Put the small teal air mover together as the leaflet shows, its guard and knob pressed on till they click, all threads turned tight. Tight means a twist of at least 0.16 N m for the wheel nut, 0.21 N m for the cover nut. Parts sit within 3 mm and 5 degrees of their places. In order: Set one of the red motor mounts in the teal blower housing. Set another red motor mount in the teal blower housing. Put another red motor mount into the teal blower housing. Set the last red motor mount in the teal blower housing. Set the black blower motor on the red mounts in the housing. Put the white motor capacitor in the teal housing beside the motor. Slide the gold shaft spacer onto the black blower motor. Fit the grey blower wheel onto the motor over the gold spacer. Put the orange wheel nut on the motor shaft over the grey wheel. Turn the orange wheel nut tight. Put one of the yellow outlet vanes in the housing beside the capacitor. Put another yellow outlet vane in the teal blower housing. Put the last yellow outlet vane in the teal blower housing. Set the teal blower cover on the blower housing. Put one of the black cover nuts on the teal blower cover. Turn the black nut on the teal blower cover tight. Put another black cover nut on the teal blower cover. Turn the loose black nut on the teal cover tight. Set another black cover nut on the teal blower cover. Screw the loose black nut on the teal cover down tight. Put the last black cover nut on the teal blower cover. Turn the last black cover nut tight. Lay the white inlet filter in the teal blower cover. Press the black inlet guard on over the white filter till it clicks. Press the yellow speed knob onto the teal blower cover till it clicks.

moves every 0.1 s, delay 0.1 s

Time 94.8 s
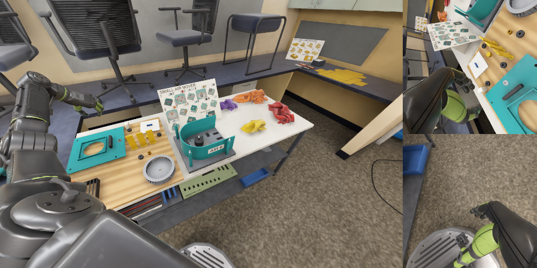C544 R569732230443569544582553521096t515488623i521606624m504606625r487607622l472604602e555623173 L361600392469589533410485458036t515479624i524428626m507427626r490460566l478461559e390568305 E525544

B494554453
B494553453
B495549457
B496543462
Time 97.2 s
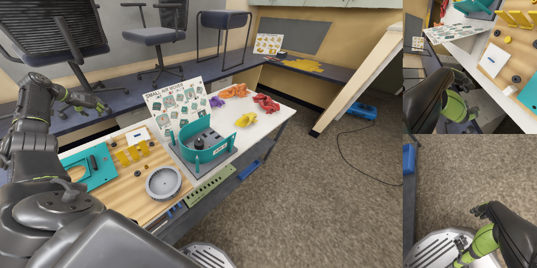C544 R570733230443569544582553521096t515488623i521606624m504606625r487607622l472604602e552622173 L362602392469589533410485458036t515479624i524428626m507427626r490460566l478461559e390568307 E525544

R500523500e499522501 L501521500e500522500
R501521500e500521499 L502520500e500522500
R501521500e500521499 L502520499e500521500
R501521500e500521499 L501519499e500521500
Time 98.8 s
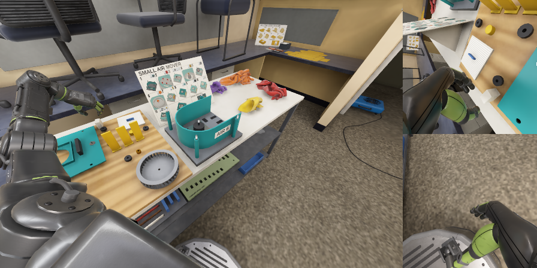C544 R570732229443570544582553521096t515488623i521606624m504606625r487607622l472604602e553623172 L362600392469589533410485458036t515479624i524428626m507427626r490460566l478461559e390568307 E525544

hold
E507501
E529503
E559505
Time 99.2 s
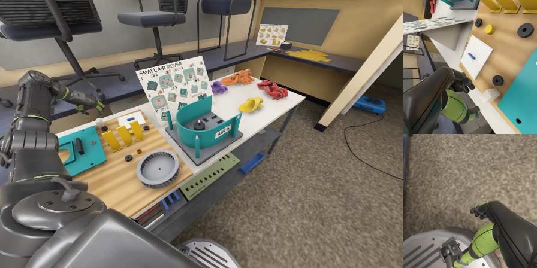C544 R570732229444569545582553520096t515488623i521606624m504606625r487607622l472604602e552623171 L364601394470589534410485460036t515479624i524428626m507427626r490460566l478461559e391568309 E526544

E583507
E587508
E569507
hold
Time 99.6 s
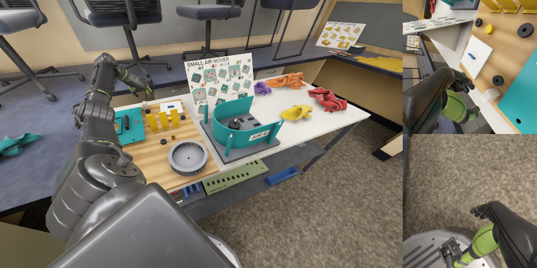C546 R565731206461569561584553493096t515488623i521606624m504606625r487607622l472604602e530622158 L423600428482589541402485490036t515479624i524428626m507427626r490460566l478461559e421568339 E545546

hold
hold
hold
hold
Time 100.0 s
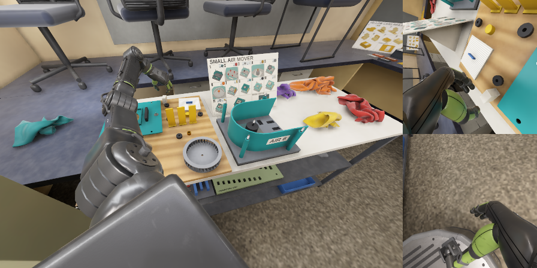C547 R563731200467569564583553485096t515488623i521606624m504606625r487607622l472604602e523622155 L442600435486589543401485500036t515479624i524428626m507427626r490460566l478461559e432568346 E550547

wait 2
L501499497
L500501495499500500500
L500509496
L501515498
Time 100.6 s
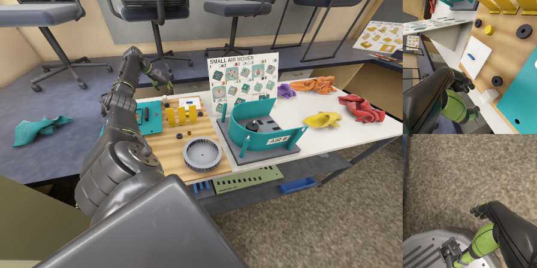C547 R563731200467569564583553485096t515488623i521606624m504606625r487607622l472604602e523622155 L442600434486589543401485500036t515479624i524428626m507427626r490460566l478461559e431568346 E550547

L502512499
L501504500
hold
hold
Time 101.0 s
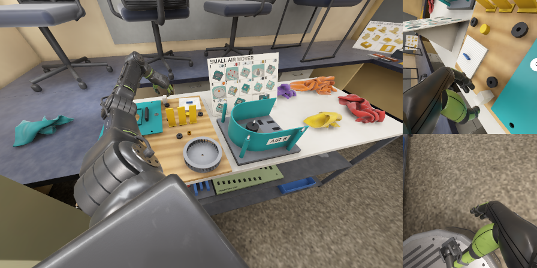C547 R563731200467570564583553485096t515488623i521606624m504606625r487607622l472604602e523622155 L442605434486590542401485500036t515479624i524428626m507427626r490460566l478461559e431570345 E550547

hold
hold
L502499500
L503499500
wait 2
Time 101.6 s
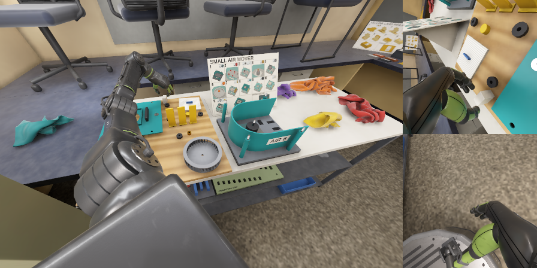C547 R563731200467569564583553485096t515488623i521606624m504606625r487607622l472604602e523622155 L442605434486590542401485500036t515479624i524428626m507427626r490460566l478461559e431570345 E550547

hold
L500507501500499501500
L500515502
L500517501
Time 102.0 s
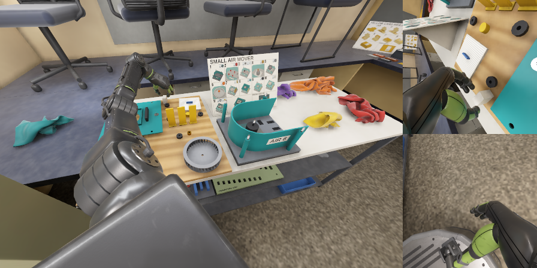C547 R563731200467569564583553485096t515488623i521606624m504606625r487607622l472604602e523622155 L442607434485590542401484499036t515479624i524428626m507427626r490460566l478461559e431571345 E550547

L501514500t500496501i500506500m500506500
L501510500
L501507500t500495500i500506500m500506500
L501504500t500494500i500506500m500506500
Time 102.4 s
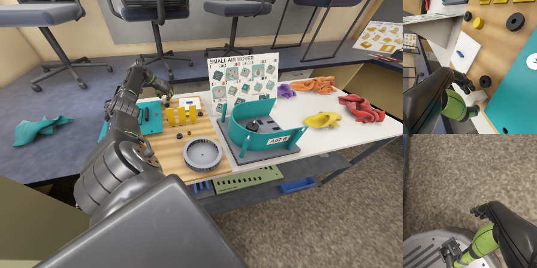C547 R563731200467569564583553485096t515488623i521606624m504606625r487607622l472604602e523622155 L442612435485590542401484499030t515476625i524432626m506432626r490460566l478461559e432573345 E550547

Lt500494500i500506500m500506500
Lt500495500i500506500m500506500
Lt500500499i500501499m500506499
Lt501492498i499504499m500503499r500500499
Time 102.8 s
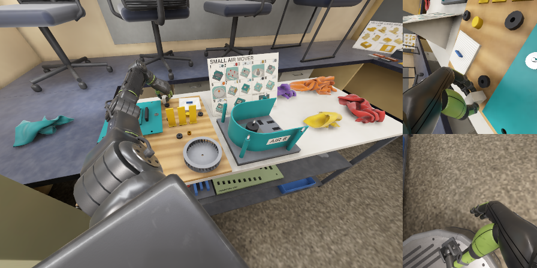C547 R563731200467569564583553485096t515488623i521606624m504606625r487607622l472604602e523622155 L442614435485590542401484499020t515473625i524438626m507438626r490460566l478461559e432574345 E550547

Lt502485496i499506498m499505497r500500497l501499498
Lt502479494i499509497m499506496
Lm499507496r500500497l501499497
L502497499i498510497m500509497r500500497
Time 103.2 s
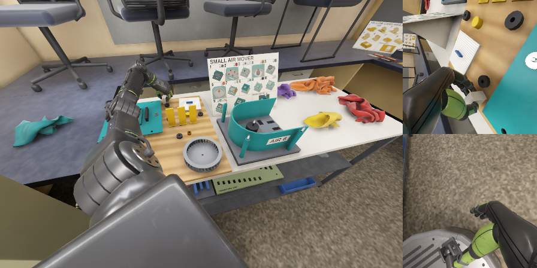C547 R563731200467569564583553485096t515488623i521606624m504606625r487607622l472604602e523622155 L442614435485590542401484499017t515471624i524438626m506438625r490460564l479460557e432574345 E550547

L502489499m500509497r500500497l500500498
L504480498r500500497l500500498
L516476493
L531476487500502500500m499509496r500500497l500499498
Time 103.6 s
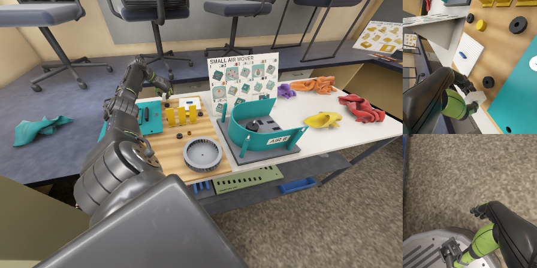C547 R563731200467570564583553485096t515488623i521606624m504606625r487607622l472604602e523622155 L443610434485590542401484499017t515470624i523438626m507438626r490460561l479460555e432572345 E550547

L542480482500503500500
L547483481500503499500
L549485480500503499500r500499498l500499498
L549485480500503499500
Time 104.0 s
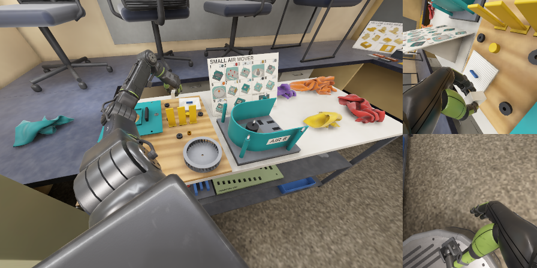C547 R563731200467569564583553485096t515488623i521606624m504606625r487607622l472604602e523622155 L461600427487589543401484503017t515470624i523438626m506438626r490460558l478459553e429576342 E550547

L548485480500503499500
L549484480500503499500r500499499l500500499
L549484480499503499500
L549484480499503499500
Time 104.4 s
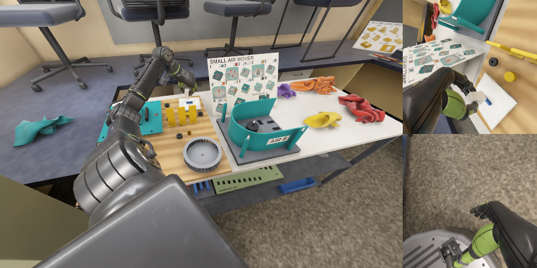C547 R563731200467570564583553485096t515488623i521606624m504606625r487607622l472604602e523622155 L479595419488589544401484506017t515470624i523438626m506438626r490459557l478458551e432578343 E550547

L549485480500504499500r499498499
L550485480500504499500
L549484480500503499500
L549484480500503500500
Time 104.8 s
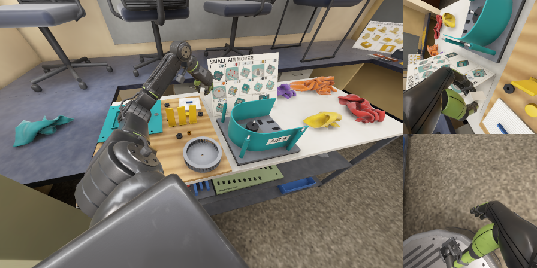C547 R562731200467570564583553485096t515488623i521606624m504606625r487607622l472604602e523622155 L502588410491590543402485512017t515470624i523438626m506438626r490457556l478458551e440578347 E550547

L549485480500503500500
L549484480500503499500
L549484479500504499500
L549484479500504499500
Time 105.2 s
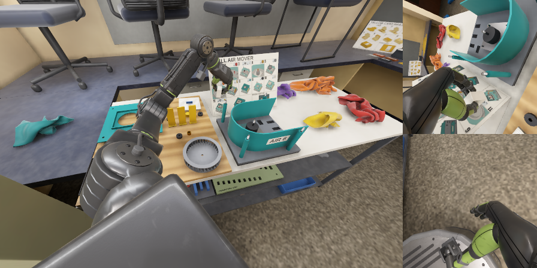C547 R562731200467570564583553485096t515488623i521606624m504606625r487607622l472604602e522622155 L522582401494590544402485516017t515470624i523438626m506438626r490457556l478458551e454578351 E550547

L548485479500503499500
L548485479500503500500
L546485481501503500500
L542486482
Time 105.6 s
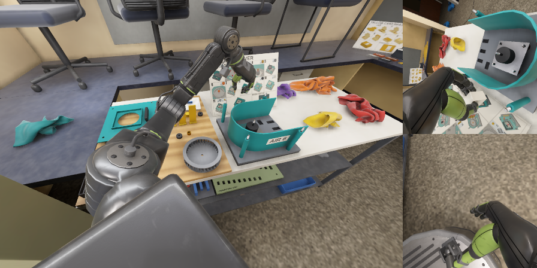C547 R562731200467570564583553485096t515488623i521606624m504606625r487607622l472604602e522622155 L542576393496590544403486520017t515470624i523438626m506438626r490457556l478458551e471576353 E550547

L533489485500502499500
L524492490t501483495
L512496495
L504498498
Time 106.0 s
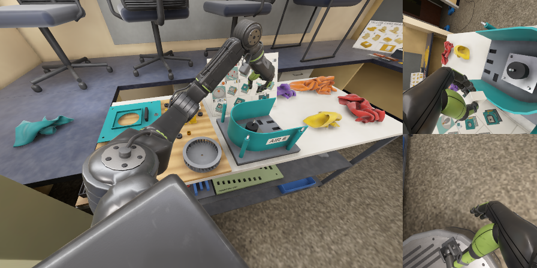C547 R562731200467569564583553485096t515488623i521606624m504606625r487607622l472604602e522622155 L555572388497590544404486523017t514470624i523438626m506438626r490457556l478458551e483573352 E550547

hold
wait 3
L499500500
hold
hold
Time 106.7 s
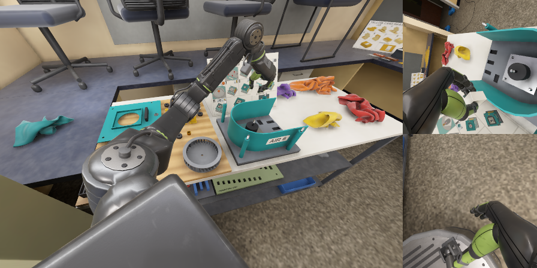C547 R562731200467569564583553485096t515488623i521606624m504606625r487607622l472604602e522622155 L555572387498590544404487523017t514470624i523438626m506438626r490457556l478458551e483573352 E550547

hold
R500498500 L500497500
R500494500e500494500 L500493500e501494500
R500487500e500487501 L501487499e501487500
R500481500e500481501 L501481499e500481500
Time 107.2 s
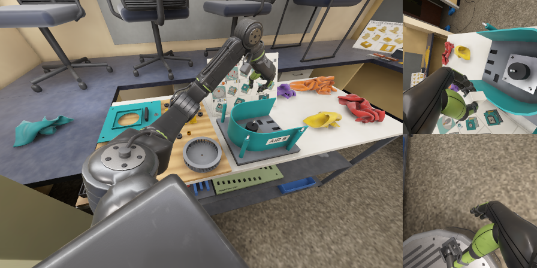C547 R562731200467569564583553485096t515488623i521606624m504606625r487607622l472604602e522621155 L555572387498590544404487523017t514470624i523438626m506438626r490457556l478458551e484572352 E550547

R501476500e500477498 L501476500e501477500
R500473500e499475495 L500472500e502475500
R500474500e499476495 L500473499e502475500
R500478500e500479499 L500478499e500479500
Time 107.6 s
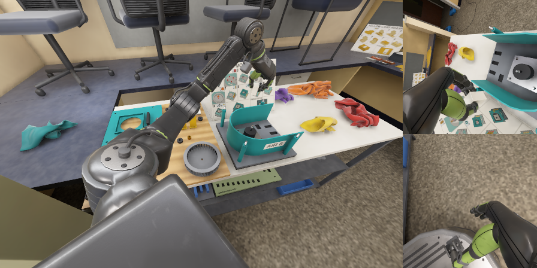C547 R562730200467570564583553485096t515488623i521606624m504606625r487607622l472604602e522621154 L555571387498590544403487522017t514470624i523438626m506438626r490457556l478458551e484572352 E550547

R500480500e500480501 L500480500e500480500
R500479500e500480501 L500480500e500479500
R500478500e500479500 L500479499e500479500
R500479499e500479500 L500478499e500479500
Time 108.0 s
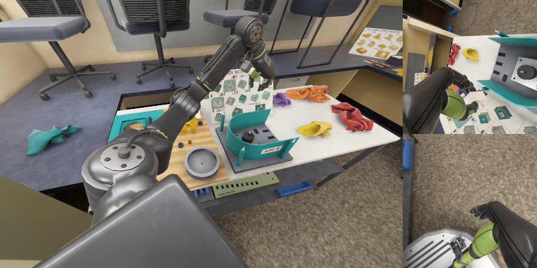C547 R562730200467569564583553485096t515488623i521606624m504606625r487607622l472604602e522620154 L555570387498590544403487522017t514470624i523438626m506438626r490457556l478458551e484571352 E550547

R500480499e500480500 L500479499e500479500
R500479500e500479500 L500478500e501479500
R500478500e500479500 L500478500e500479500
R500478500e500479500 L500478499e500478500
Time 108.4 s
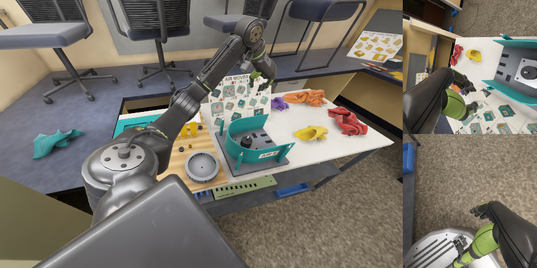C547 R562730200467569564583553485096t515488623i521606624m504606625r487607622l472604602e522621154 L555570387498590544404486523017t514470624i523438626m506438626r490457556l478458551e484572352 E550547

R500479500e500480501 L500479499e500479500
R499483500e501482504 L500482499e499481500
R500489500e502487507 L500488499e498487499
R500495500
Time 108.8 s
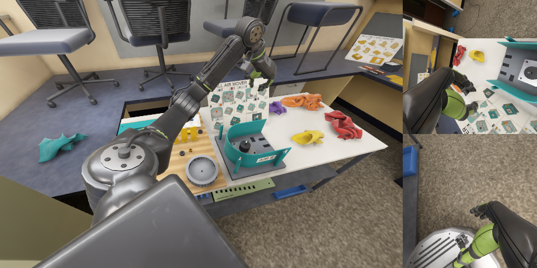C547 R562730200467570564583553485096t515488623i521606624m504606625r487607622l472604602e522620154 L555571387498590544404487523017t514470624i523438626m506438626r490457556l478458551e484571352 E550547

hold
hold
hold
hold
